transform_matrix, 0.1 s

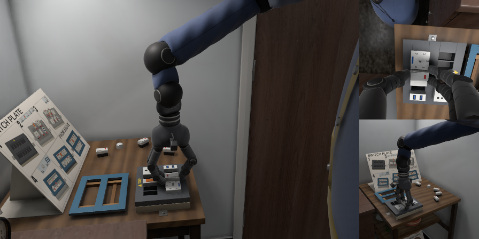R 577 -310 66, 1 -2 -100, 85 53 0, 39, tips 0 -32 176, 15 30 177, -15 31 178. Base. Camera 194 372 567, 42 -82 -38, -89 -45 -3
matrix: -0.534 0.845 0.012 0.577 0.845 0.534 -0.020 -0.310 -0.023 -0.001 -1.000 0.066; gripper: 0.039; thumb: 0.000 -0.032 0.176; index: 0.015 0.030 0.177; middle: -0.015 0.031 0.178
base: 0.000 0.000 0.000

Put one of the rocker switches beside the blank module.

matrix: -0.534 0.845 0.012 0.577 0.845 0.534 -0.020 -0.310 -0.023 -0.001 -1.000 0.064; gripper: 0.037; thumb: 0.000 -0.031 0.176
